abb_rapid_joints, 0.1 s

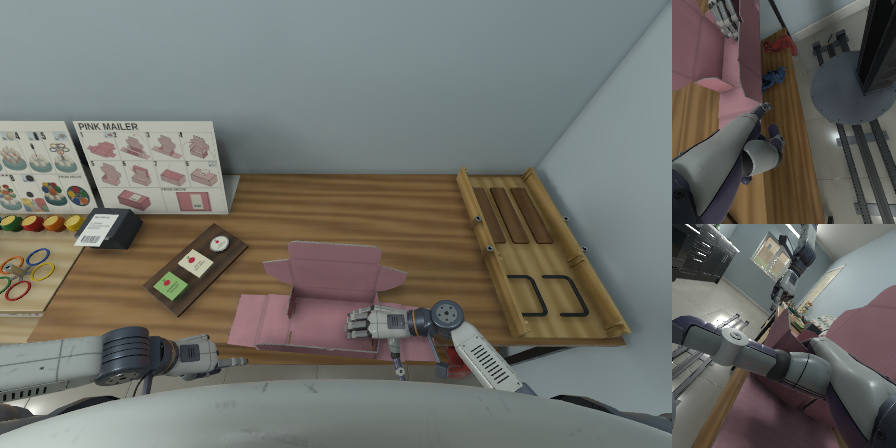R joints -12 25 -22 92 91 -61 -99, 295 -70 778, 3 48 -88, 2 88 48, 69, tips 122 1 31, 21 84 125, 5 85 126, -12 85 122, -29 92 108. L joints 32 81 -97 126 34 -33 0, 204 312 822, -12 32 -94, -35 87 34, 0, tips 26 -83 88, 26 -143 97, 6 -40 64, -9 -38 58, -17 -29 68. Torso joints 824. Base. Head 0 54. Camera 121 0 1525, 58 0 -81, 0 -100 0
T_ROB_R: MoveAbsJ [-11.9,25.4,-22.4,92.4,91.1,-60.5,-99.2], vmax, fine, tool0;
T_ROB_R: g_MoveTo 69.0;
T_ROB_R: Set_thumb [121.8,0.6,31.1];
T_ROB_R: Set_index [20.9,84.2,125.4];
T_ROB_R: Set_middle [4.6,85.0,126.2];
T_ROB_R: Set_ring [-12.4,85.0,121.9];
T_ROB_R: Set_little [-28.8,92.3,107.8];
T_ROB_L: MoveAbsJ [32.5,80.9,-97.4,125.7,33.6,-32.7,-0.3], vmax, fine, tool0;
T_ROB_L: g_MoveTo 0.0;
T_ROB_L: Set_thumb [26.4,-83.5,87.5];
T_ROB_L: Set_index [26.2,-143.4,96.7];
T_ROB_L: Set_middle [5.6,-40.1,64.2];
T_ROB_L: Set_ring [-9.5,-38.1,58.4];
T_ROB_L: Set_little [-17.2,-28.9,68.3];
Set_torso [823.9];
Set_base [0.0,0.0,0.0];
Set_head [-0.1,54.5];

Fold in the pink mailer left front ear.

T_ROB_R: MoveAbsJ [-11.2,25.2,-23.2,91.1,90.2,-60.9,-98.5], vmax, fine, tool0;
T_ROB_R: g_MoveTo 65.8;
T_ROB_R: Set_thumb [121.7,0.5,31.0];
T_ROB_R: Set_index [21.3,84.3,125.4];
T_ROB_R: Set_middle [4.6,78.0,125.7];
T_ROB_R: Set_little [-28.9,92.8,107.6];
T_ROB_L: MoveAbsJ [30.7,78.9,-97.0,127.1,28.9,-34.9,4.0], vmax, fine, tool0;
T_ROB_L: Set_thumb [26.7,-83.4,87.5];
T_ROB_L: Set_index [25.7,-143.4,96.4];
T_ROB_L: Set_middle [5.6,-40.1,64.1];
T_ROB_L: Set_ring [-9.9,-37.5,59.1];
T_ROB_L: Set_little [-17.2,-30.0,65.2];
Set_base [0.0,0.1,0.0];
Set_head [-0.2,54.4];
